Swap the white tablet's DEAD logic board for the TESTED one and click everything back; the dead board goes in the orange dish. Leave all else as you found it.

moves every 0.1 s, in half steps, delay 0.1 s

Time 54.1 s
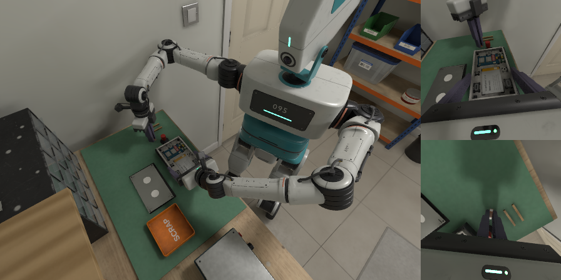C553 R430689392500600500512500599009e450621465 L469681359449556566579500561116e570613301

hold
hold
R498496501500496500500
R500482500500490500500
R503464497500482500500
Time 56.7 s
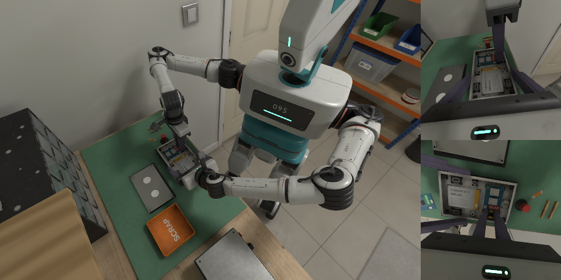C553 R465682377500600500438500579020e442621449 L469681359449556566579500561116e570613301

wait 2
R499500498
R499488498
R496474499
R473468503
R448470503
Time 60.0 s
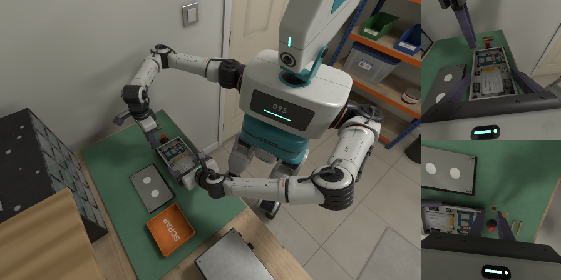C553 R434678379499600500438500579033e444621453 L469681359449556566579500561116e570613301

R579486471
R573504473
R560518478
R543526483
R523526492
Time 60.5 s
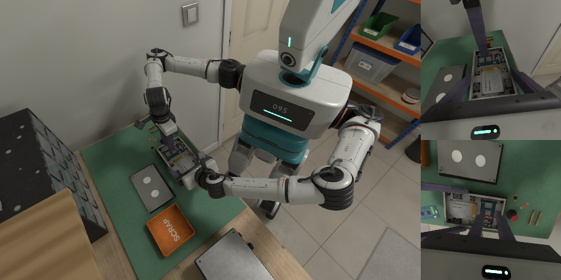C553 R455675372499600500438499579033e441621445 L469681359449556566579500561116e570613301

R508524497
R499516498
hold
hold
hold
R497514499
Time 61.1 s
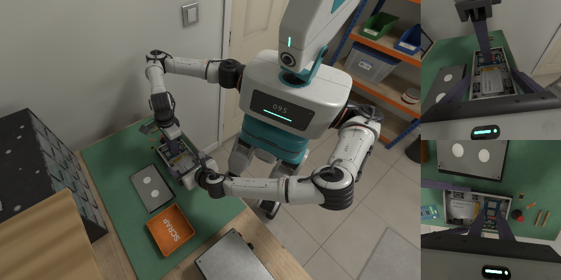C553 R458679371500600500438500579033e441622444 L469681359449556566579500561116e570613301

R496528499499500498468
R498522501
R497508499
hold
hold
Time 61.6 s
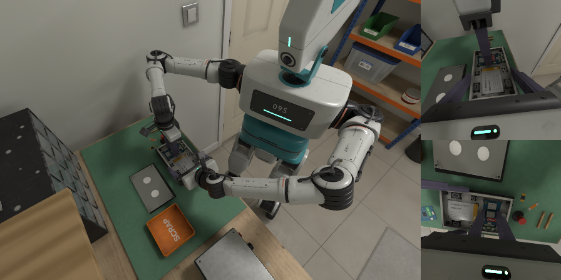C553 R457682372500600500438500579033e441623445 L469681359449556566579500561116e570613301

hold
R497500499
R497486499
R493470498
R473456496
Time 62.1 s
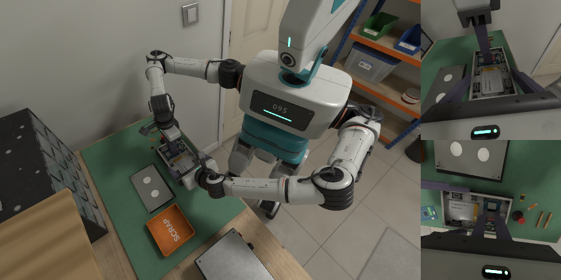C553 R457680371500600500438500579023e441622445 L469681359449556566579500561116e570613301

R446454495
R418470494e500490494
R400496491e498492494 Le497502503
R406530491
R426556493
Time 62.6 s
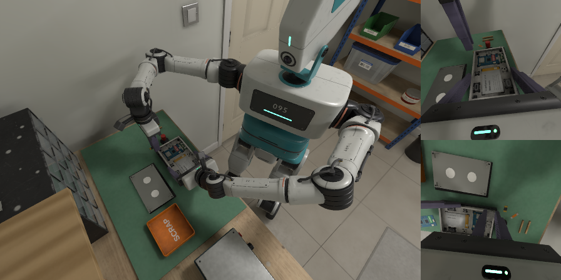C553 R438673370501600500438501579023e441620443 L469681359449556566579500561116e570613301

R454566496
R478562499
R491548499
R496534499
R498518501
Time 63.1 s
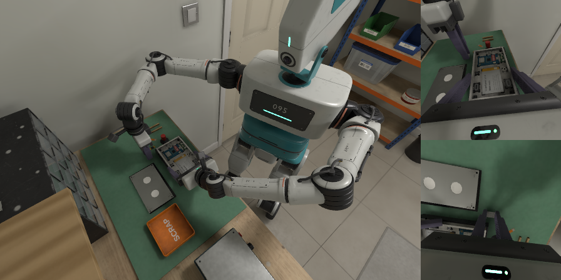C553 R430688369500600500438500579023e441623443 L469681359449556566579500561116e570613301

R498508501
hold
hold
R497502499
hold
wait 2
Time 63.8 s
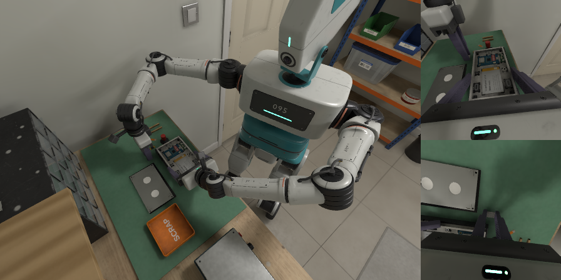C553 R430688369500600500438500579023e441623443 L469681359449556566579500561116e570613301

R500502500500500500510
hold
R497502499
hold
R497494499
R500476500
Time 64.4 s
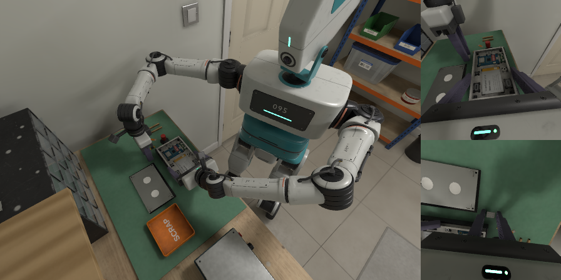C553 R430689369500600500438500579033e441623443 L469681359449556566579500561116e570613301

R508454499
R527434499
R550434498
R577460495
R587490496502500499500
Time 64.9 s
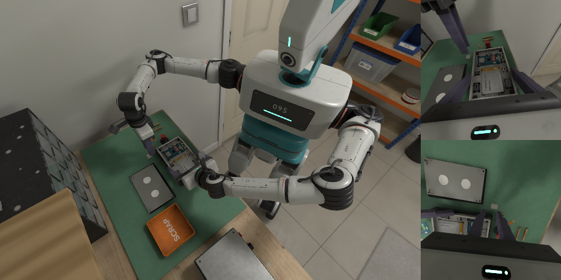C553 R436675369500600499438501579033e441621443 L469681359449556566579500561116e570613301

R575512498
R552526499
R527530497
R509526497
R502514499
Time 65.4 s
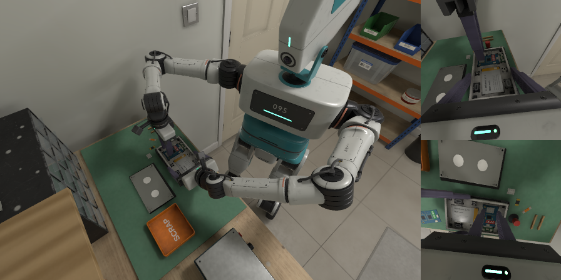C553 R453677369499600500438500579033e440622442 L469681359449556566579500561116e570613301

hold
hold
R497516499
R498530501500500500467
R501522502
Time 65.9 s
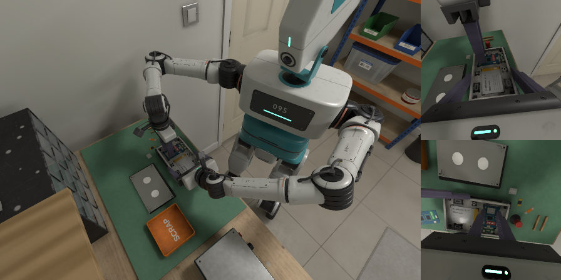C553 R454680369500600500438500579033e440622442 L469681359449556566579500561116e570613301

R500508500
hold
hold
hold
R498502501
R498490501
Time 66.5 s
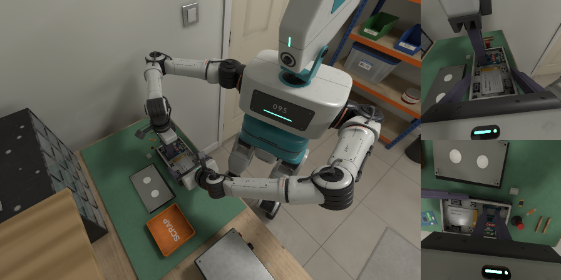C553 R454682369500600500438500579023e441623442 L469681359449556566579500561116e570613301

R496478499501502497500
R477466495500510500500
R452466489500518500500
R427478484500520500500
R411490481500520500500e495494485
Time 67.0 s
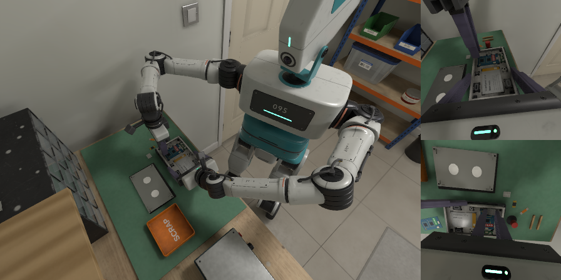C553 R447675367501600500446500584023e440622441 L469681359449556566579500561116e570613301

R405504481500522500500e494496481
R407516481501522502500e495502479
R423534484501522502500e496506480
R441546488499520503500
R461550492499520503500
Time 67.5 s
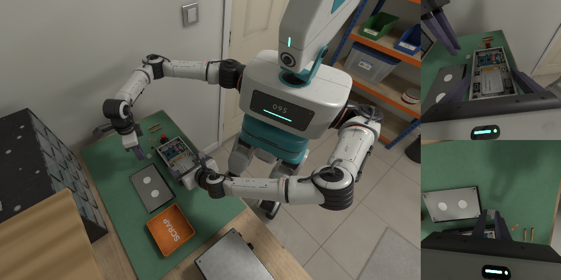C553 R424679363501600500464500593023e439622435 L469681359449556566579500561116e570613301

R482550496501520502500
R491540497501516502500
R496526499498510501500
R497514499
hold
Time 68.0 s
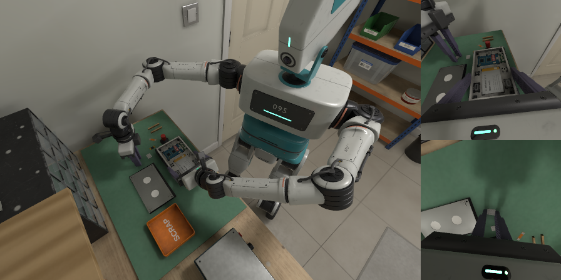C553 R420689362500600499478500598023e439624435 L469681359449556566579500561116e570613301

hold
R497502499
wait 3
R499502498500500500510 L502512499
R500500500500502500521 L502504499497500497512
R501486502500506500500 L502502499
R506468506502514499500
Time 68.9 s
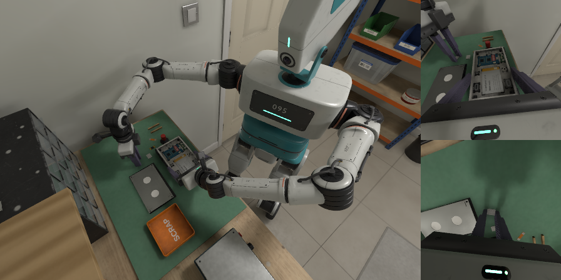C553 R420689362500600500478500598031e439624435 L469680359449556566579500561116e571613300

R523456524502522499500
R539452546500528500500
R552460567500532500500
R559474575499534498500
R561486575499532498500
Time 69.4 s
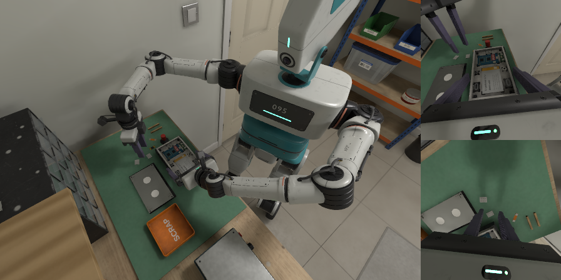C553 R426679369499600500497500600044e441622445 L469681358450557565579500561128e570612301

R557492569501532497500
R547496558501532497500
R539500546501532497500
R525506530502524499500
R513510515502516499500
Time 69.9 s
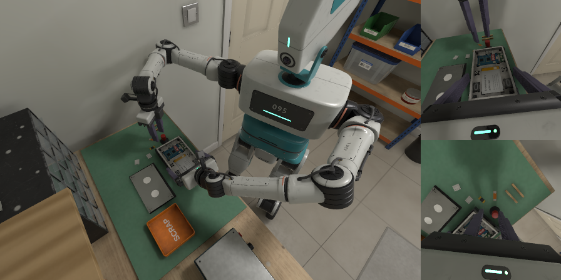C553 R442675389500600499531501595044e449620463 L469681359450557565579500561128e570612301

R504508507
hold
hold
hold
hold
hold
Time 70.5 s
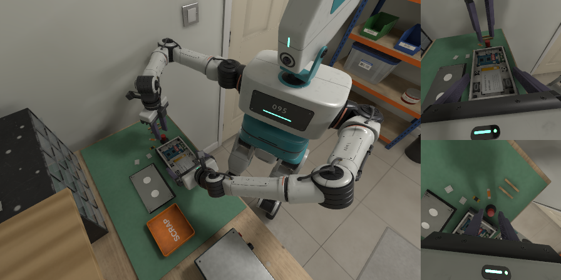C553 R443677391500600500538500593044e450620465 L469681359450558565579500561128e570612301

R503500501
hold
hold
hold
R500520500 L509490489
R502538499 L519478475
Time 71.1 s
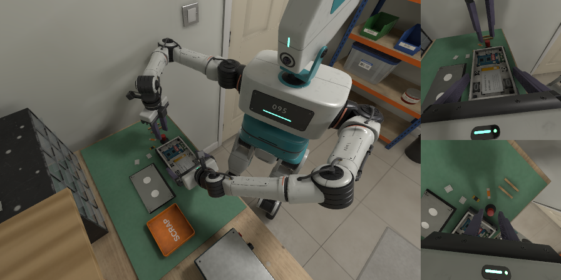C553 R444677391500600500538500593044e450620465 L469681358450558565579500561128e570612301

R502540499 L532466458
R500530500500500500460 L544458447500500500500
R500516500498500501460 L549452439
R501506502498500501460 L556452435e567464473
R500500500500500500467 L559452432e568470475
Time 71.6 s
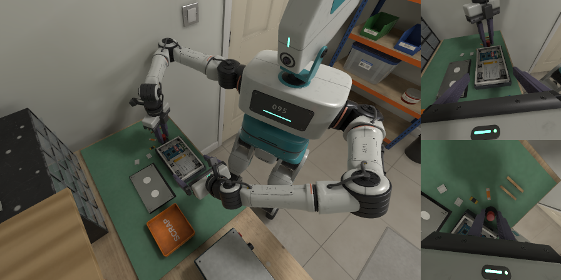C553 R444685391500600500538500593023e451620466 L480670345450557564579500562128e582605294

L561454431e569474479
R500500500 L561458431e568476483
L564462432e567482486
L566464432e566488488
R500498500500502500500 L565464430e564490491
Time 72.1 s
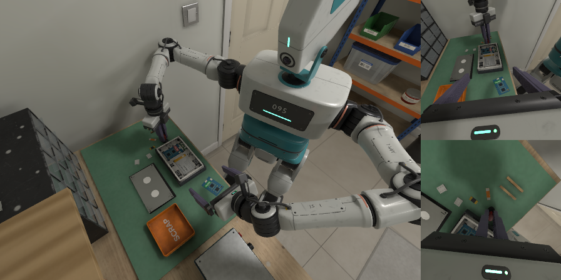C553 R444685391500600500538500593013e451620466 L498658326449557564579500562128e602598289

R499482498500506500500 L565464430e559490495
R501462497500512500500 L566464432e556492498
R506442492500520500500 L566464432e551494500
R510430480500526500500 L565464430e547496501
R522434459500528500500 L564466432e540498501
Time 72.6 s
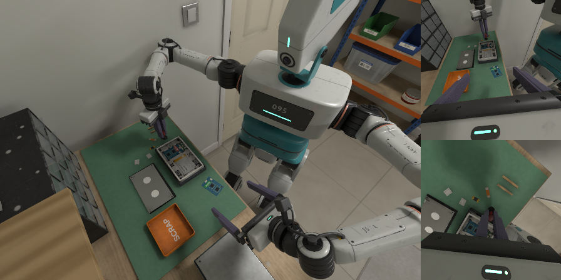C553 R445675390500600499549501587013e450620465 L516647306450557565579500562128e618596288

R533450436500528500500 L560468433e532500502
R537480428502528499500 L554472442e524498502
R536506431500528500500 L547476451e518498502
R527526449500528500500 L535480461e511500503
R517536469497526499500e494502477 L527484472e507500502
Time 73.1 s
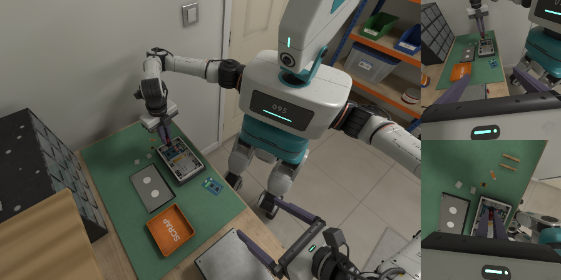C553 R454668373499600500570500571013e441620446 L531639290450557565579500561128e627595288

R508534485497520499500e499500496 L514492485
R503524495498512501500
R500514500500506500500
hold
hold
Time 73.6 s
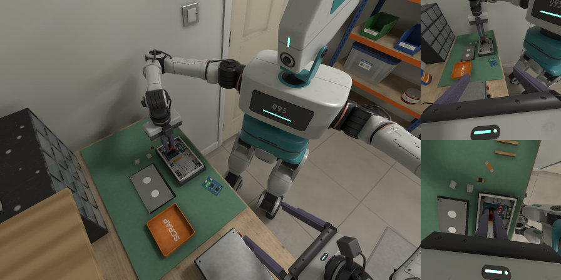C553 R455675370500600500579500561013e441621442 L534638287450557565579500561128e628595288

hold
R499510503
R497520503
R499522503
R500518500
hold
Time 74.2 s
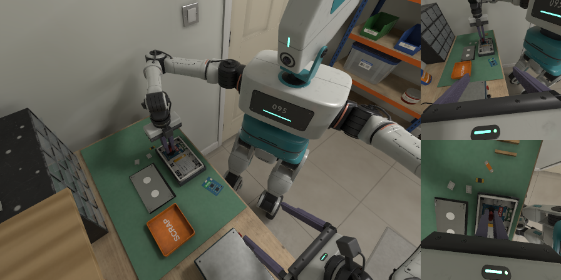C553 R455678371500600500579500561013e441622443 L534638287450558565579500561128e628595288

R500502500 L500500500
R500486500
R500468494500498500500
R502458470500488500500
R506462443500480500500
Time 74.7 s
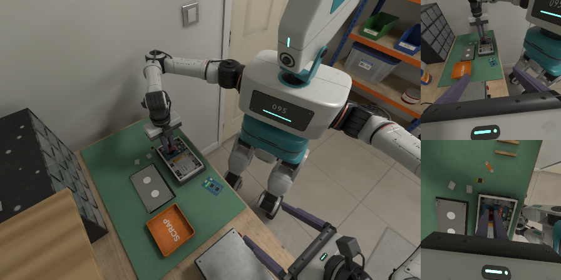C553 R455675370500600500579500562013e441621443 L534638287450558565579500561128e628595288

R509476419500478500500
R511492406500476500500
R511498399498476501500e500494401
R510500398498476501500e507492403
R510500398498476501500e513494407
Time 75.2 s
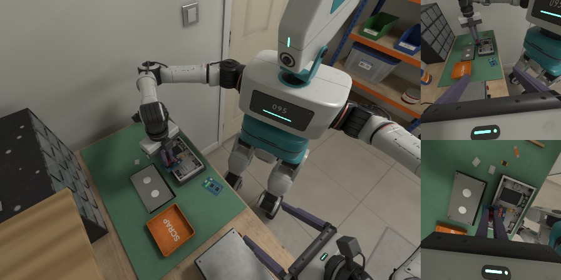C553 R457670348501600501564499577013e438620418 L534638287450558565579500561128e628595288

R510502398498476501500
R510500398498476501500
R511502399498476501500
R510502398496476501500
R509504400496476501500
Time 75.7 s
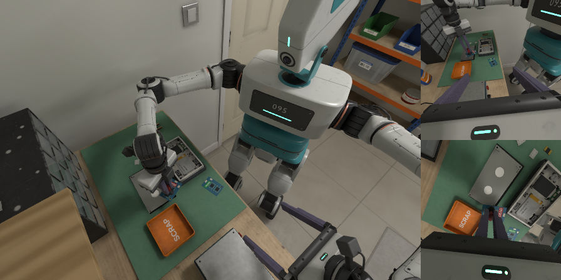C553 R460670320501600501544498590013e445619391 L534638287450558565579500561128e628595288

R509506406499476503500
R507508415499476503500
R506510430496476501500
R503514446496478501500
R500518468498482501500
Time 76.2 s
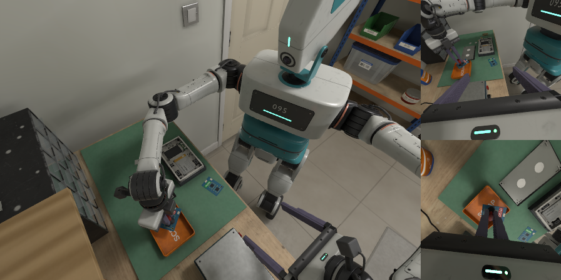C553 R463672296500600501523499597013e460617370 L534638287450558565579500561128e628595288

R499518485498488501500
R498512494
hold
hold
hold
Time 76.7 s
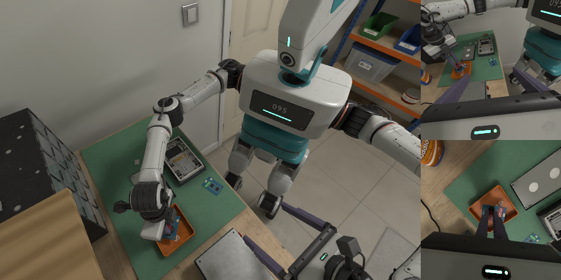C553 R463675292500600499513501599013e464618366 L534638287450558565579500561128e628595288

R496520501
R494538500
R496540499
R499530498
R500516500
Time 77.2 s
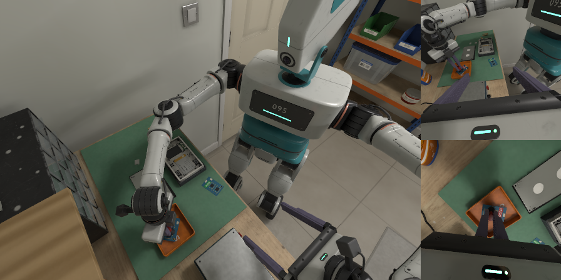C553 R463683291500600500513500599013e463621367 L534638287450558565579500561128e628595288

hold
hold
R499502503486500503500
R499502504470500504500
R501502508461500505500
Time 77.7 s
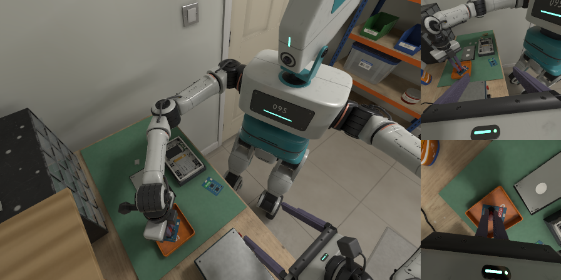C553 R463683292498600492513508599013e461622369 L534638287450557565579500561128e628595288

R501504508463498504500
R503504508470498504500
R501492504477500501500
R501476502
R503458503497498499500
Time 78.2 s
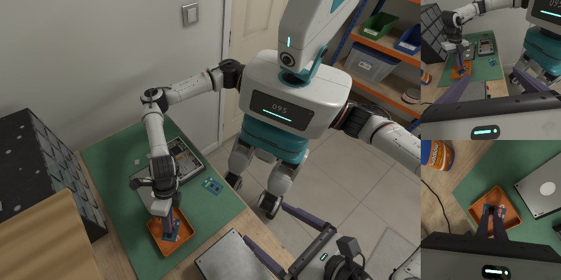C553 R463682293495593465512536593013e447627389 L534638287450557565579500561128e628595288

R520446516506484500500
R537442534513468500500
R556454555515460499500
R572474571515456501500
R579490577516456503500
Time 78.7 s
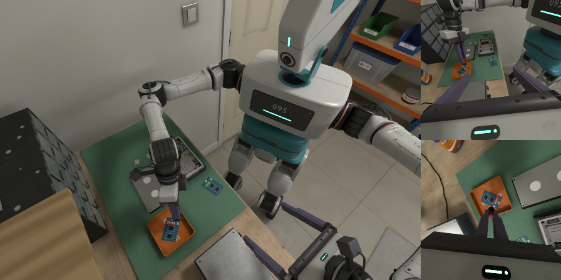C553 R473669303503596472489528595013e446621390 L534638287450557565579500561128e628595288

R579496579516456503500
R577504580516456503500
R575512578516456505500
R570524571515454508500
R561536562513454508500
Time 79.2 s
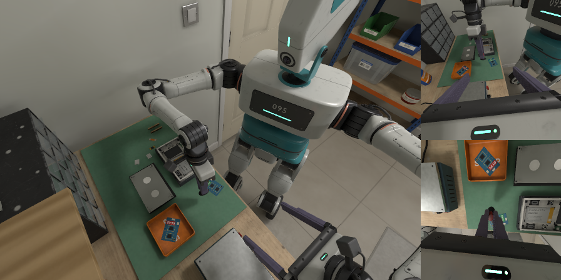C553 R494669324507599488449514585013e445620392 L534638287450557565579500561128e628595288

R541544545513456508500e508508480
R525546530513458508500
R511538513509468508500
R504528505504478505500
R499514503
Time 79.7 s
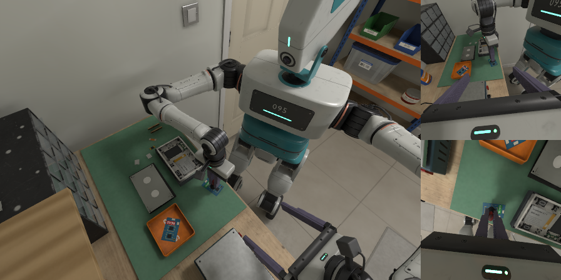C553 R502680333501600500421501561013e448622386 L534638287450558565579500561128e628595288

R500504500501498502500
hold
R499498498500500500500
hold
hold
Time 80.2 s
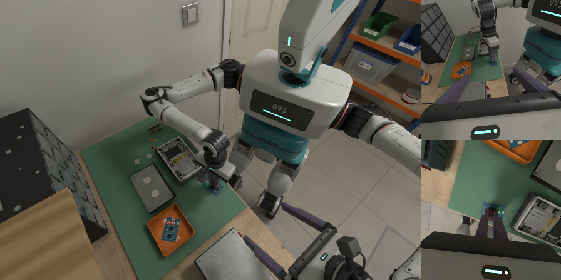C553 R502682333500600500419500559013e448623385 L534638287450558565579500561128e628595288

R499514498
R501528497
R501520497
R500504500500502500500
R500488500500514500500
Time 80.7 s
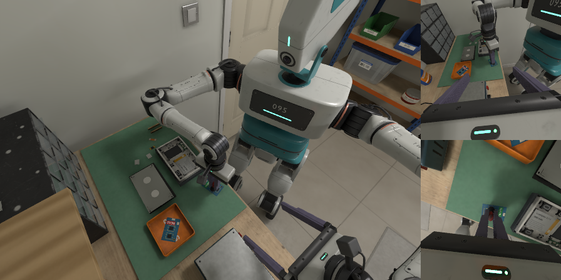C553 R502685333500600500419500559013e449624385 L534638287450558565579500561128e628595288

R497468503500528500500
R483450512500544500500
R468444525500554500500
R452452539500558500500
R438464548500560500500
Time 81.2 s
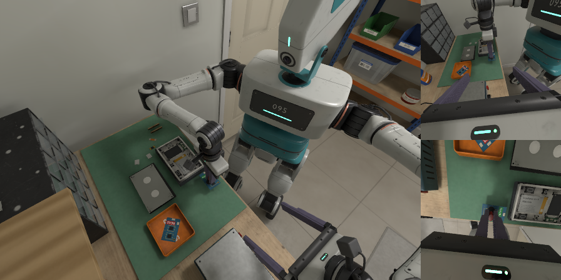C553 R497674337500600500446500584013e446620389 L534638287450557565579500561128e628595288

R430476555502560499500
R427486558502560499500
R427494558500560500500
R427498558501560502500e486496597
R427502558503560501500
